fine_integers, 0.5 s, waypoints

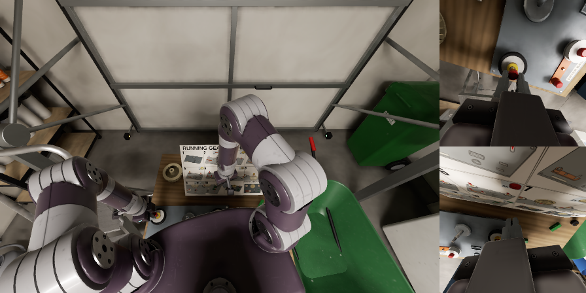R 313 -122 135, 0 0 -100, 13 -99 0, 2. L 269 232 97, 0 -10 -100, -100 10 -1, 20. Base. Camera 12 -17 895, 56 -15 -82, -25 -97 0
31264,-12173,13523,-31345,-2003,-44,186,26922,23238,9744,20619,-22782,1072,2002,0,0,0

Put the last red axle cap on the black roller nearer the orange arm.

31249,-12177,13529,-31345,-2002,-34,593,27002,23021,8694,20596,-22803,1089,0,-2,-1,1
